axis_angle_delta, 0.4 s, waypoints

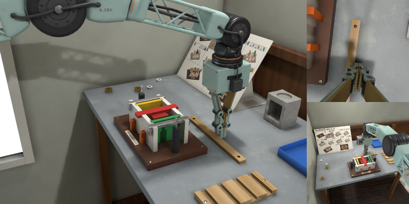R 1147 -31 26, 3 0 -100, 100 1 3, 0. Base. Camera 580 -729 571, 37 81 -45, 91 -41 0

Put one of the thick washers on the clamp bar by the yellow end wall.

position: -1.8 0.0 4.0; rotation: -0.12 0.99 0.00 1.3; gripper: 4.0
